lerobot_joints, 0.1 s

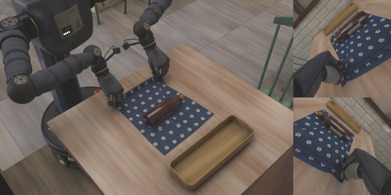R joints 89 32 -102 127 -137 92 -73, 462 -80 777, 5 0 -100, 99 -15 5, 0, tips 15 37 126, 21 50 125, 4 48 125, -13 47 122, -27 49 109. L joints 83 49 -95 125 43 -71 76, 496 133 777, 4 -1 -100, -99 16 -4, 0, tips 15 -33 126, 21 -47 125, 4 -47 126, -12 -47 122, -28 -49 110. Torso joints 528. Base. Camera 1168 -640 1730, -48 49 -73, 75 66 -5
{"right_j1.pos": 88.8, "right_j2.pos": 32.1, "right_j3.pos": -101.8, "right_j4.pos": 127.0, "right_j5.pos": -136.7, "right_j6.pos": 91.8, "right_j7.pos": -72.9, "right_grip.pos": 0, "right_thumb_x.pos": 14.6, "right_thumb_y.pos": 36.7, "right_thumb_z.pos": 125.9, "right_index_x.pos": 21.4, "right_index_y.pos": 49.7, "right_index_z.pos": 125.5, "right_middle_x.pos": 3.7, "right_middle_y.pos": 47.7, "right_middle_z.pos": 125.0, "right_ring_x.pos": -12.9, "right_ring_y.pos": 46.8, "right_ring_z.pos": 121.7, "right_little_x.pos": -27.2, "right_little_y.pos": 48.8, "right_little_z.pos": 109.3, "left_j1.pos": 83.4, "left_j2.pos": 49.1, "left_j3.pos": -95.0, "left_j4.pos": 125.1, "left_j5.pos": 42.7, "left_j6.pos": -71.4, "left_j7.pos": 75.6, "left_grip.pos": 0, "left_thumb_x.pos": 14.7, "left_thumb_y.pos": -33.3, "left_thumb_z.pos": 125.9, "left_index_x.pos": 21.1, "left_index_y.pos": -47.4, "left_index_z.pos": 124.7, "left_middle_x.pos": 4.3, "left_middle_y.pos": -47.0, "left_middle_z.pos": 125.6, "left_ring_x.pos": -12.4, "left_ring_y.pos": -47.4, "left_ring_z.pos": 121.9, "left_little_x.pos": -28.1, "left_little_y.pos": -49.4, "left_little_z.pos": 109.6, "t1.pos": 527.6, "forward.pos": 0.0, "left.pos": 0.0, "turn_left.pos": 0.0}

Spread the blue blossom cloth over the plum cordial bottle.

{"right_j1.pos": 88.6, "right_j2.pos": 32.1, "right_j3.pos": -102.3, "right_j4.pos": 126.1, "right_j5.pos": -137.4, "right_j6.pos": 91.2, "right_j7.pos": -73.3, "right_grip.pos": 0, "right_thumb_x.pos": 15.8, "right_thumb_y.pos": 51.6, "right_thumb_z.pos": 121.3, "right_index_x.pos": 20.5, "right_index_y.pos": 42.1, "right_index_z.pos": 122.6, "right_middle_x.pos": 3.9, "right_middle_y.pos": 46.5, "right_middle_z.pos": 124.5, "right_ring_x.pos": -12.9, "right_ring_y.pos": 46.8, "right_ring_z.pos": 121.7, "right_little_x.pos": -27.3, "right_little_y.pos": 49.5, "right_little_z.pos": 109.3, "left_j1.pos": 82.8, "left_j2.pos": 48.9, "left_j3.pos": -95.2, "left_j4.pos": 124.2, "left_j5.pos": 41.6, "left_j6.pos": -70.7, "left_j7.pos": 75.4, "left_grip.pos": 0, "left_thumb_x.pos": 14.8, "left_thumb_y.pos": -44.9, "left_thumb_z.pos": 124.9, "left_index_x.pos": 21.0, "left_index_y.pos": -47.5, "left_index_z.pos": 124.7, "left_middle_x.pos": 4.3, "left_middle_y.pos": -46.8, "left_middle_z.pos": 125.5, "left_ring_x.pos": -12.4, "left_ring_y.pos": -48.0, "left_ring_z.pos": 121.9, "left_little_x.pos": -28.0, "left_little_y.pos": -49.2, "left_little_z.pos": 109.6, "t1.pos": 526.8, "forward.pos": 0.1, "left.pos": 0.0, "turn_left.pos": 0.0}
